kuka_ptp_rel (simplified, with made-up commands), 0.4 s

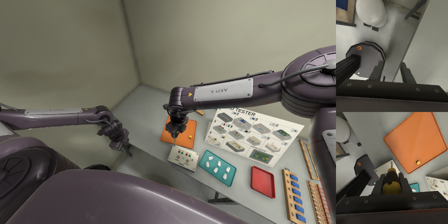R joints 111 -10 -124 88 -52 21 -53, 421 91 210, 0 0 -100, 89 -45 0, 33. L joints 85 87 -121 121 -57 -18 35, 291 366 103, 0 0 -100, 99 12 0, 42. Torso joints 829. Base. Head 20 50. Camera 127 30 755, 60 22 -77, 34 -94 0

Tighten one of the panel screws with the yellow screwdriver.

R: PTP_REL {A1 -0.02, A2 0.39, A3 -0.04, A4 0.11, A5 0.36, A6 0.40, A7 -49.29}
R: GRIP(0.5)
L: PTP_REL {A1 0.02, A2 0.01, A3 0.02, A4 0.05, A5 -0.06, A6 -0.02, A7 0.05}
